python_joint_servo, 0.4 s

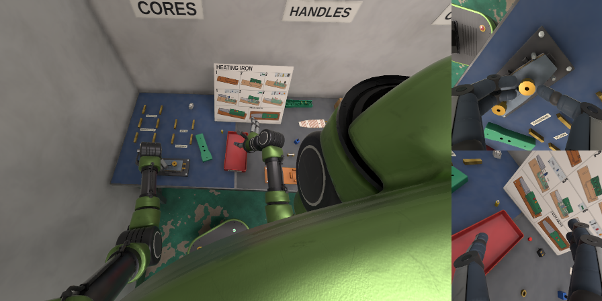R joints 28 -17 112 30 -78 18, 480 -350 151, 78 -25 -58, 19 -77 60, 126, tips 0 -75 146, 12 74 147, -12 74 147. L joints -19 14 71 -21 -54 -143, 574 77 49, -6 -1 -100, 98 17 -6, 28, tips 0 23 130, 12 -22 131, -12 -22 131. Torso joints 750. Base. Head -28 63. Camera 88 -31 945, 39 -21 -89, -48 -88 0
right.servo_j([0.492, -0.297, 1.953, 0.526, -1.368, 0.308])
right.gripper.move(0.126)
right.move_thumb(0.000, -0.075, 0.146)
right.move_index(0.012, 0.074, 0.147)
right.move_middle(-0.012, 0.074, 0.147)
left.servo_j([-0.337, 0.238, 1.241, -0.368, -0.939, -2.496])
left.gripper.move(0.028)
left.move_thumb(0.000, 0.023, 0.130)
left.move_index(0.012, -0.022, 0.131)
left.move_middle(-0.012, -0.022, 0.131)
torso.move(0.750)
base.move(0.000, 0.000, 0.000)
head.move(-0.497, 1.104)

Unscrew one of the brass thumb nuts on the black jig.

left.servo_j([-0.312, 0.217, 1.270, -0.219, -0.861, -2.777])
left.move_index(0.012, -0.022, 0.130)
